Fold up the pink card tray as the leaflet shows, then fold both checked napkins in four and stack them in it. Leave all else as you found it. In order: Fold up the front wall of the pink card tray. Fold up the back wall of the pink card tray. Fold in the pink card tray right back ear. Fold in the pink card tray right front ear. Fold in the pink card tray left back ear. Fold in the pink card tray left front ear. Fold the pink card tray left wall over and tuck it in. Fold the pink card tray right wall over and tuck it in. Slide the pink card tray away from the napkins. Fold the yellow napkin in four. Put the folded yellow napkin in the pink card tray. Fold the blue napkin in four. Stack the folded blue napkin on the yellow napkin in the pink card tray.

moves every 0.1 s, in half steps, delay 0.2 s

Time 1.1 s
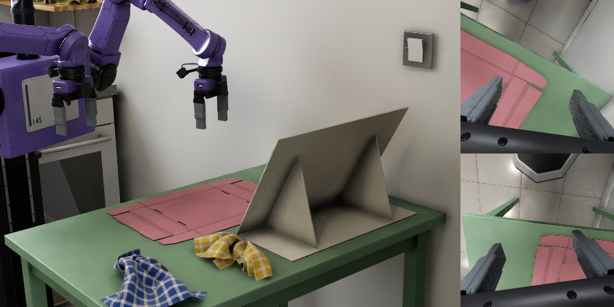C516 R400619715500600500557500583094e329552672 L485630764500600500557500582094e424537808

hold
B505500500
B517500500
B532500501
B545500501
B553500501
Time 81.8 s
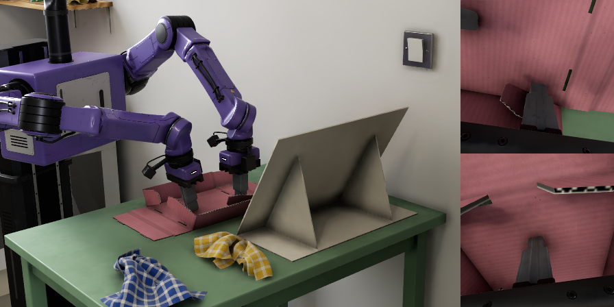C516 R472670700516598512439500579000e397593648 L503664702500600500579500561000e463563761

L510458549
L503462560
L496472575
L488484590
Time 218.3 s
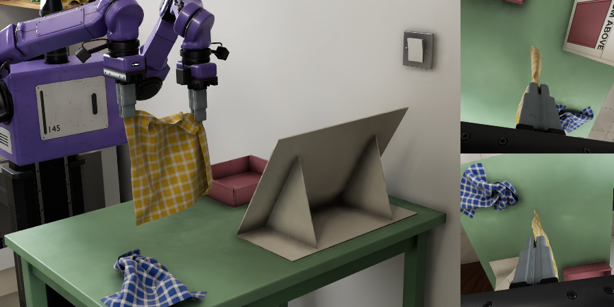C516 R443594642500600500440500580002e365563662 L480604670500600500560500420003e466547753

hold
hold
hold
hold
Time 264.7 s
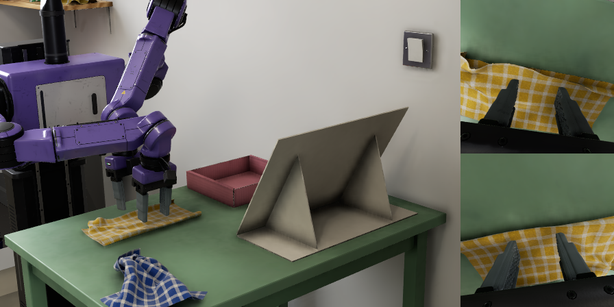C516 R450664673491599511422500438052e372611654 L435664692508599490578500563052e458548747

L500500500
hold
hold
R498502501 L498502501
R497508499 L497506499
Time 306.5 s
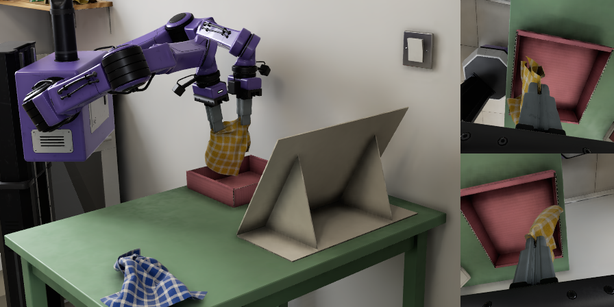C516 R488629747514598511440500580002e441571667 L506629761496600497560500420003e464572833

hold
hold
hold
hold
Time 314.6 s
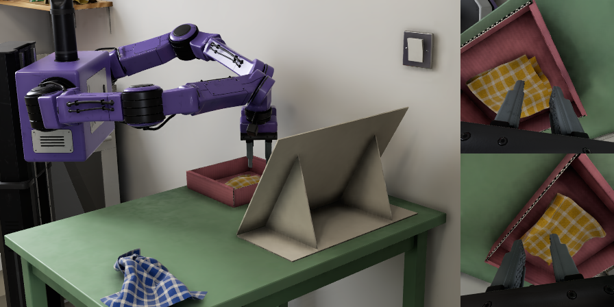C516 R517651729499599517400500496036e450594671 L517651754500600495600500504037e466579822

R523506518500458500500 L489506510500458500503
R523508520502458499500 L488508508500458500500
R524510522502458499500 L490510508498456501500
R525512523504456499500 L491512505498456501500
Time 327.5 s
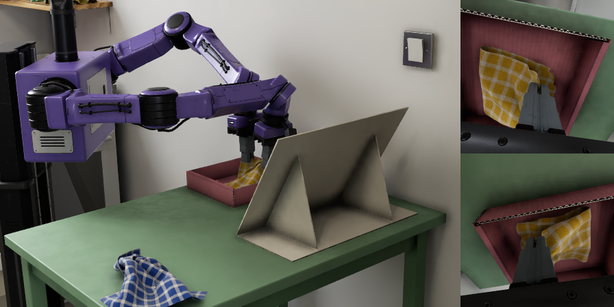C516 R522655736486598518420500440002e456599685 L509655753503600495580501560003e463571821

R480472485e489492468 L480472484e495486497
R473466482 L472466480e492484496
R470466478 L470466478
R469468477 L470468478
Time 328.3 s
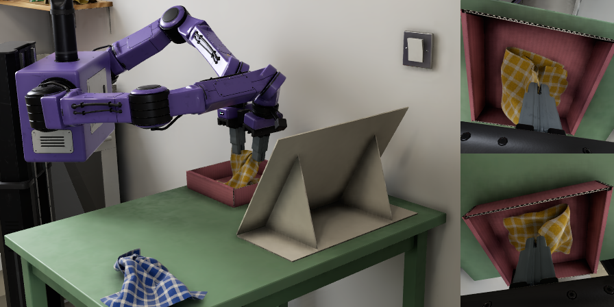C516 R514646730487598518420500440002e451595673 L501646747503600495580501560003e460566820

L497498499
R500498500
hold
hold
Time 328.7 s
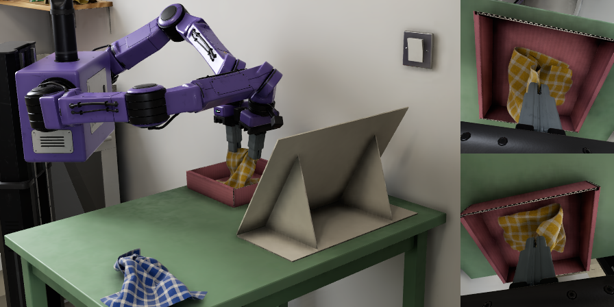C516 R513645729486598518420500440002e451594672 L500645746503600495580501560003e460565819

R500500500
hold
R501502502 L503502501
R503504503498500501500 L503504503501500502500
R509512508497500505500 L511512509497500505500
R518522515494500508500 L518522515494500508500
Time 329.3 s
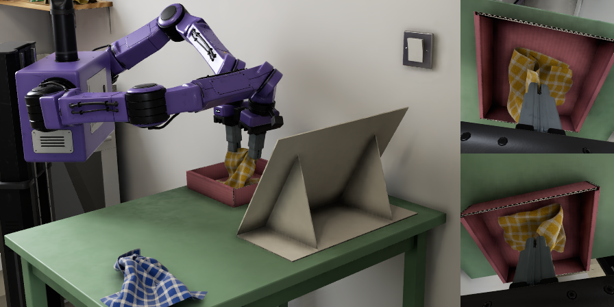C516 R513645729486598518420500440002e451595673 L500645746503600495580501560003e460565819

R523530520491500511500 L523532520491500511500
R528536520490500514500 L526536521492500513500
R525538519490500514500 L525538519490500514500
R523540518489500512500 L522538516490500514500
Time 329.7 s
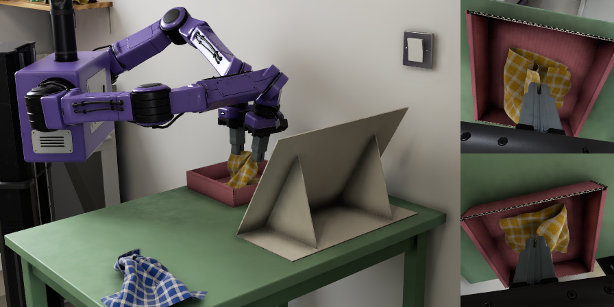C516 R516649731481597514420493440002e455596683 L503649749497600492580507560003e463570822

R522540516489500512500 L520540516489500512500
R520542516489500512500 L518542515491500511500
R520540515491500511500 L517540513491500511500
R511532509492500507500 L515536512493500511500e514544510
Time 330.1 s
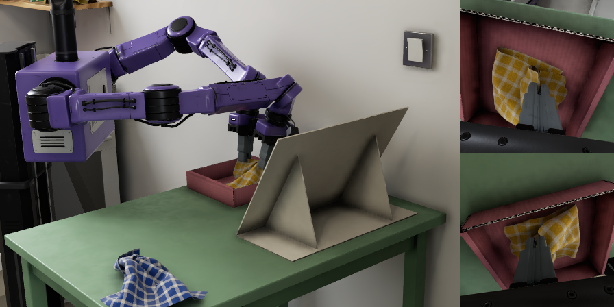C516 R520656734472596508421482441002e458600700 L507656752489598486579517559003e466578824

R502518506e490520585 L511528509494500508500
R498506501e494508538 L506518504
Re499502511
hold
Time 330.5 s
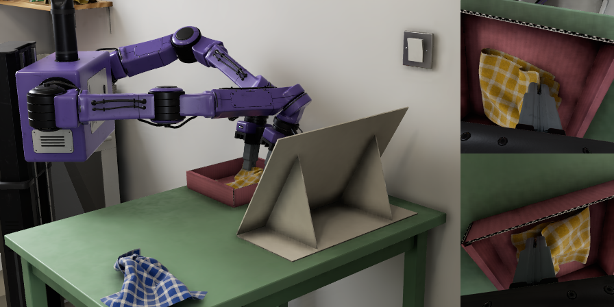C516 R522661736468595504422476442002e457605717 L510662754483597482577525558003e468584825

Re500502500
Re500502506
Re497502511
Re498502513
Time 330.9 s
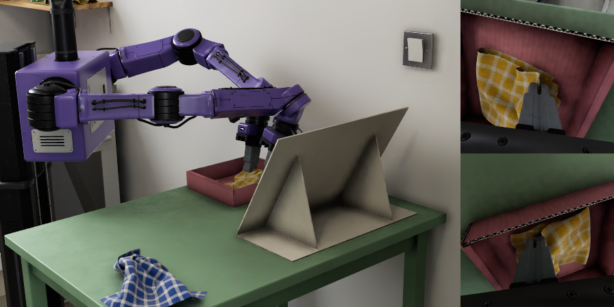C516 R522661736468595504422476442002e458604715 L510663754483597481577525558003e468584826

Re498502513
R500500500
R501502502501500497500 L501500502
R503504501504500494500 L503502503
R507508502511500488500 L506504506503500495500
R508512504514500485500 L506506506
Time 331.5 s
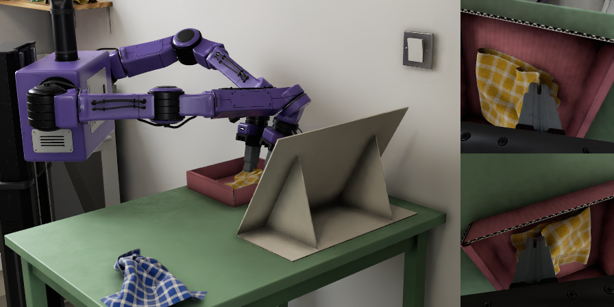C516 R522661736469595504422477442002e458604711 L510663754483597481577525558003e468584826

R508516504514500485500 L506508506503500495500
R504518505511500488500 L504512505
R503518503508500491500 L503514503501500497500
R503516501504500494500 L503514501
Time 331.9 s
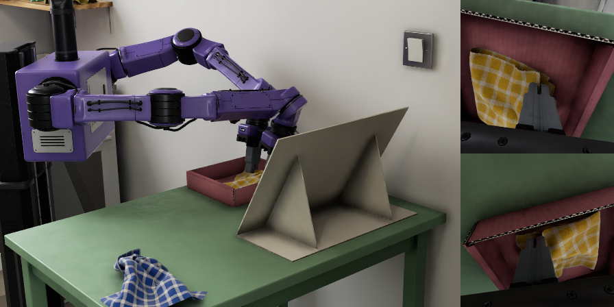C516 R523663737477597511420488441002e458603699 L511664755485597483578522559003e468584826

R500512500 L500510500
R500506500501500497500
hold
hold
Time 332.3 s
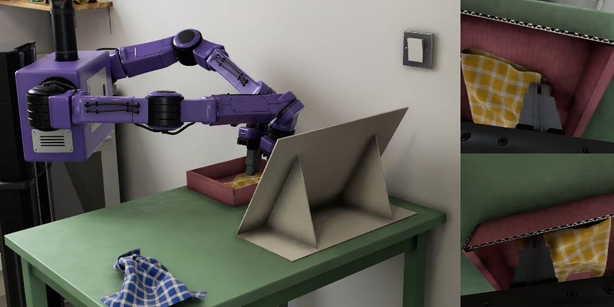C516 R524666737480597514420492440002e458604696 L511667755486598483578521559003e468585825

hold
R500506500500500500512 L500504500500500500511
R500510500500500500518 L500508500500500500517
R503510503501500497500 L501510502502500499500
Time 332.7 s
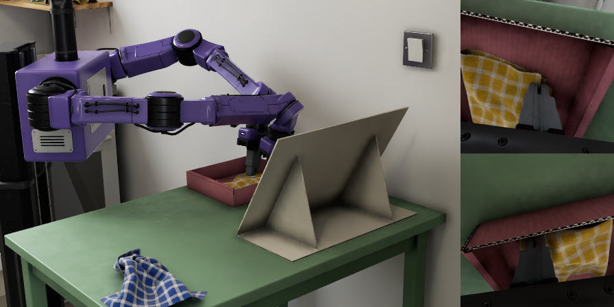C516 R524666737481597514420493440014e458604696 L511667755486598483578521559011e468585825

R508504506503500497500 L506504504503500497500
R511500509504500494500 L511500507506500492500
R515496512506500492500 L514496510510500486500
R516492511506500492500 L515492512511500484500
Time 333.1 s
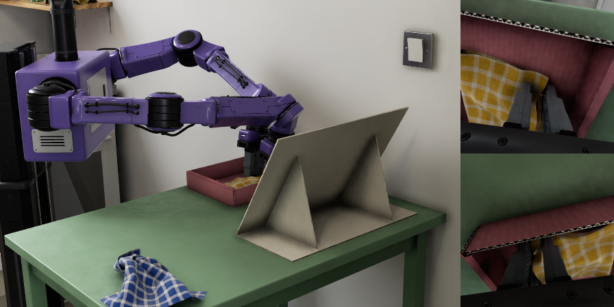C516 R525668738482597515420494440020e458604696 L512668756487598484578520559020e468585825

R514486510508500491500 L514486510511500484500
R511470507506500492500 L509470508508500487500
R506452504504500494500 L503454503507500489500
R500434500 L500436500508500491500e485460501
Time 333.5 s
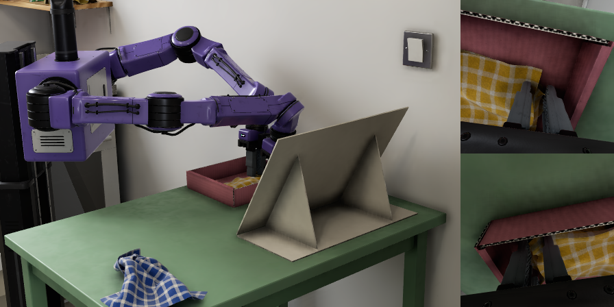C516 R527666740487597519420501440020e458603695 L514666758496600491580509560020e467580824

R495422497501500497500 L495424497508500491500e483456499
R492416494 L492418494e483456499
R489420493 L489420491e484460501
R491446492 L491444492
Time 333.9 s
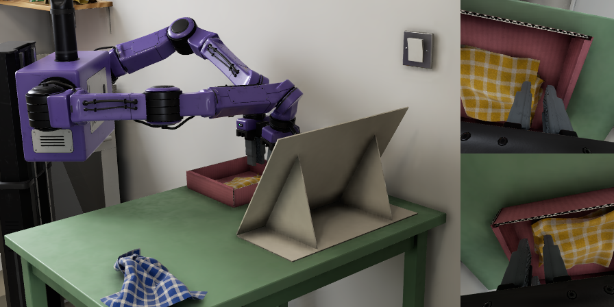C516 R527655740489597520420503440020e457597692 L514655758502600495580501560020e464573824

R495474497
hold
R500500500 L500500500
hold
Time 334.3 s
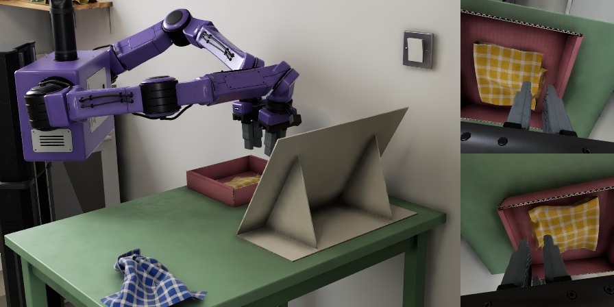C516 R526646739490597520420504440020e457593690 L513646757503600495580500560020e463569824

hold
hold
hold
R496500493 L500500500500498500500
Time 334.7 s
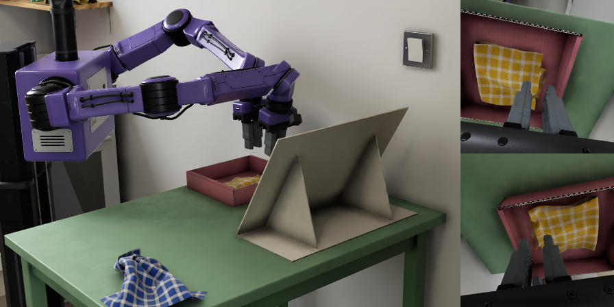C516 R526646739489597520420504440020e457593690 L513646757503600495580501560020e463569824

R485498482497500499500e491500467 L499500498499494503500
R463496458490500495500e479492429 L495498497496484506500
R440494434485500492503 L492498496493476511500
R424492418482500491500 L491498497492470513500
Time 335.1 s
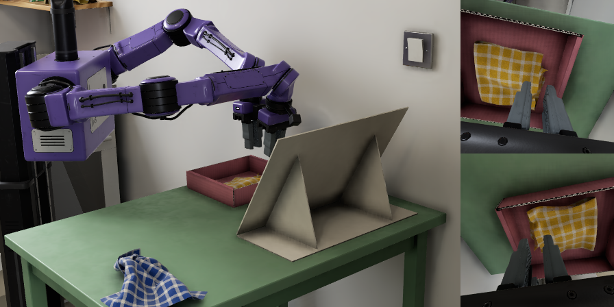C516 R524646737490598519420503440020e455593685 L513646756502600495579502562020e463569824

R420492411482500491500 L491498497490466514500
R417494410482500489500e434480396 L491498497490466514500
R417494408480500490500e430486405 L491498497490466514503
R415492410480500490500 L491498497490466514500
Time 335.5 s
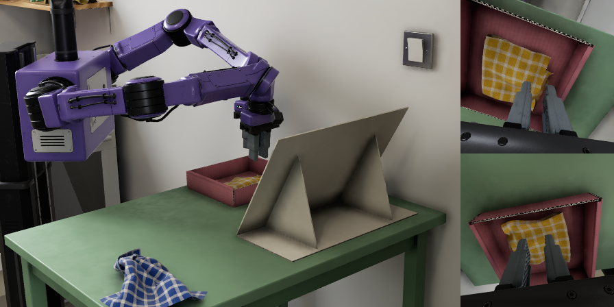C516 R510644721497600508420503440023e446588665 L511646756495599489563512577020e463569825

R417492410480500492503 L492498494490466514500
R422494412485500494500 L492498490490466514500
R427496415488500496503 L493498485491464516500
R434496416 L493500479491462516500
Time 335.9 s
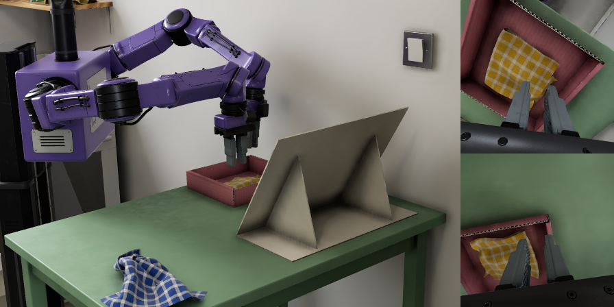C516 R496643705504600497420501440026e432586650 L510646755490598481544522587023e463569827

R437496418e418522445 L495500472489460516500
R439498419 L494500468489460516500
R442498420 L495500466487460517500
R444498422 L495500466489460516500e505510503
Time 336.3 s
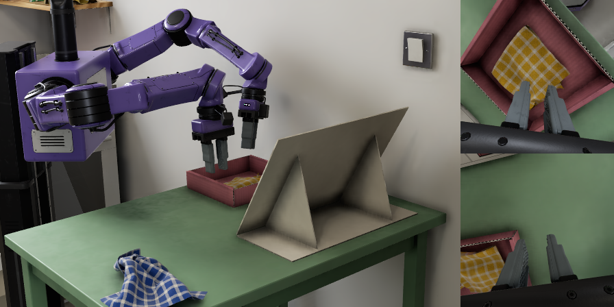C516 R486642692506600494420501440028e417589640 L509646751486595473523529593023e463570826

R444498422498500501504 L496500468489460516503e505510503
R442498420 L496500468489460516500
R441498418 L496500468487458517500
R441498418 L497500467487458517500
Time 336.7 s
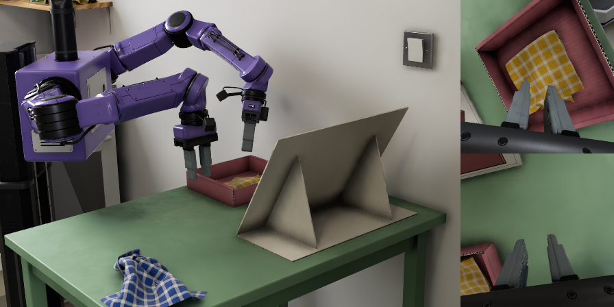C516 R476642678506600494420501440032e402594634 L508646745484592463497537593026e464571826

R446498419499500503503 L497500467489460516500
R458502417 L497502467489460516500
R471502413 L497502465489460516500
R485504410 L499502465487458517500
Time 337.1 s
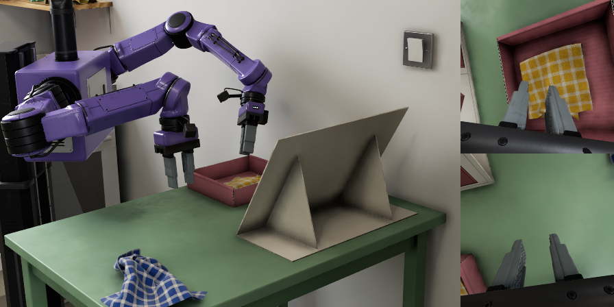C516 R466642664506600493420501440035e387600631 L507646739486587453470541586026e464571826

R493504410 L498502463488458515503
R496506411 L498502463488460515500
R498506410500500500504 L498500463488460515500
R498506410 L498502463489460516500
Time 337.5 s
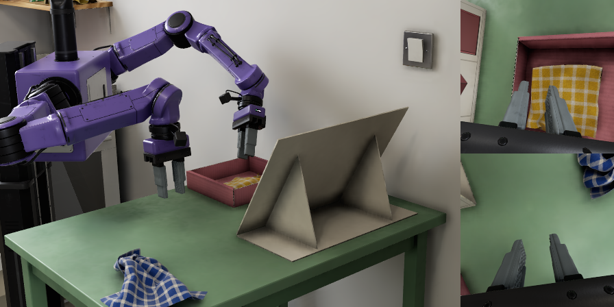C516 R463643648505600494420500440035e380603632 L507646732491582444445543572029e463570825

R499504410500500500505 L498502463487460517500
R499504410 L499502465487460517500
R499504410 L499502465489460516500
R498506412 L501500466489460516500
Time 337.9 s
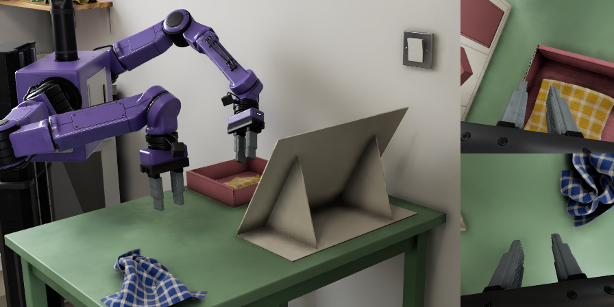C516 R463644630505600494420500440040e378604632 L507647725498576435423540550029e463570822

R498506417 L499502466490462514500
R498504437 L500502475491470511500
R499500460 L499500484494482506500
L500500494497492503500
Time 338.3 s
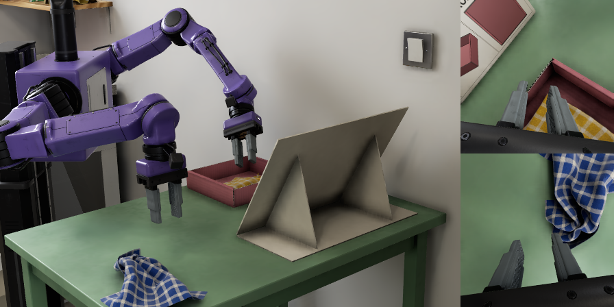C516 R463645617505600494420500440040e378604632 L507647720506573432412535530029e461568818

R501498496
hold
hold
hold
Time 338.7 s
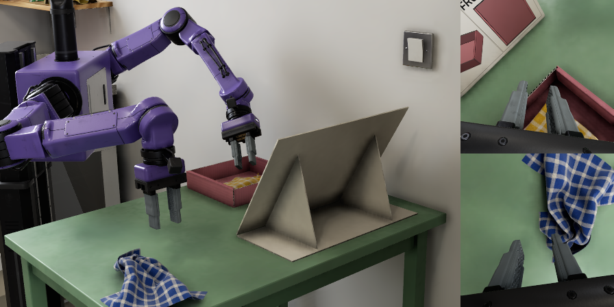C516 R463645614505600494420500440040e379604632 L507647718508572431409534525029e461568818

R503500501
R503500503 B500500498
R503500503 L499500498 B500500496
R503500503 L496500495 B500500494
R508500504500498500500 L495500491500502500500 B500500493
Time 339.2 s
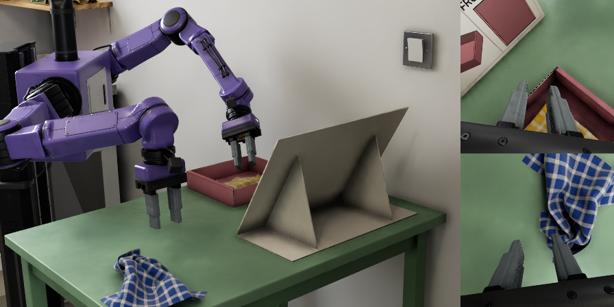C516 R462645613505600494420500440040e378604632 L506647718508572431409534525029e462568817

R511500507 L496498493 B500500492
R516500509500496500500 L498498494 B500500491
R519500513 L498500494 B500500490
R523500513500496500500 L498500494500502500500 B500500488
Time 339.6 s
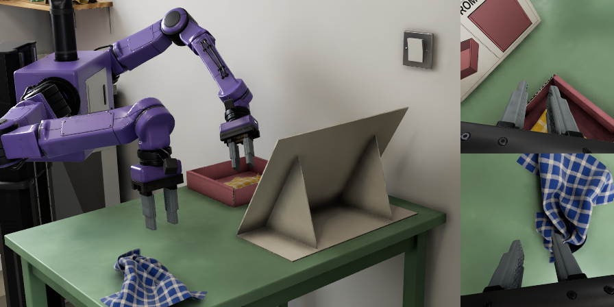C516 R461645612505600494419500441040e377603631 L505647713506572431410534528029e463568815

R524500515500496500500 L497500492 B500500487
R528498516500494500500 L497500492 B500500486
R532498519499494498500 L496500493 B500500485
R536498520499492498500 L496500495500502500500 B500500483
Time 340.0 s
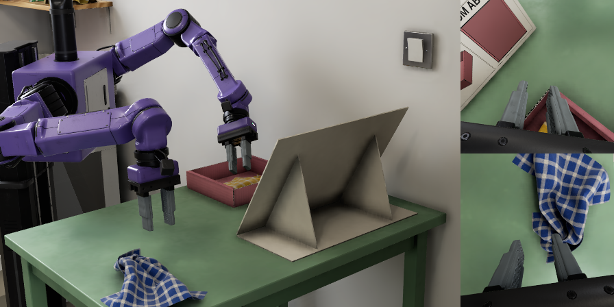C516 R459645612504600494419500442040e375601631 L502647707502572430412534532029e464568810

R539500521500492500500 L496498495 B500500482
R541500522500492500500 L496498495 B500500482
R544500525500492500500 L496500495 B500500481
R547500528500492500500 L499500496 B500500480
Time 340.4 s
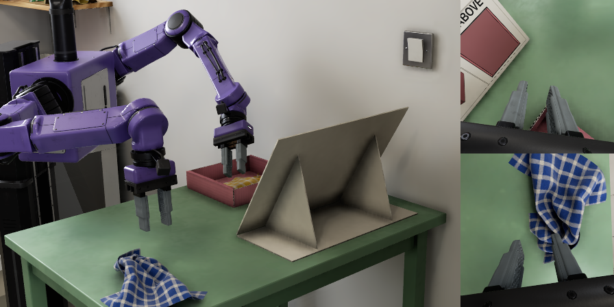C516 R458645611504600493418500442040e373599631 L498647699498572431414534538029e466568805

R550498530500492500500 L499500496500502500500 B500500479
R552498531500490500500 L497500497 B500500478
R554498530499490498500 L497500497 B500500477
R556500530499488498500 L497500497 B500500477
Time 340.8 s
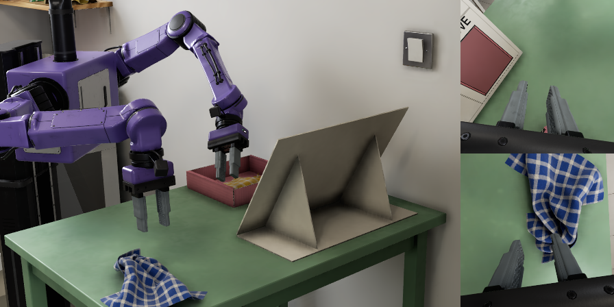C516 R457645610504600493418500443040e372596631 L492647690493572431417534544029e468569798

R558500534499488498500e547492501 L499498496 B500500476
R560500535500488500500 B500500476
R562500534500490500500 L499500498 B500500476
R564500535500490500500 B500500476
